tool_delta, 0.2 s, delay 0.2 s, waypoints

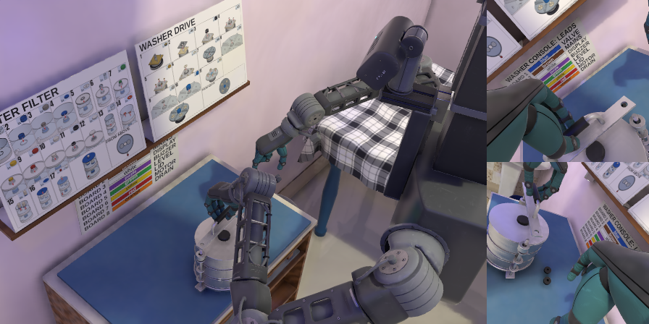R 150 1144 1197, 0 100 0, -96 0 -26, 40, tips 15 9 124, 15 84 126, 6 43 74, -10 40 66. L 24 1130 996, -2 100 -1, 74 0 -68, 10, tips 16 -34 124, 21 -59 125, 4 -57 125, -12 -56 122. Base. Camera 1390, 5 68 73, 100 -7 0

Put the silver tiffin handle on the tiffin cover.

R500499500500500500501t500500500i500499500m500501499r500500499 L505502503500500500490t498480493i499512496m500506498r500503499 B500500500
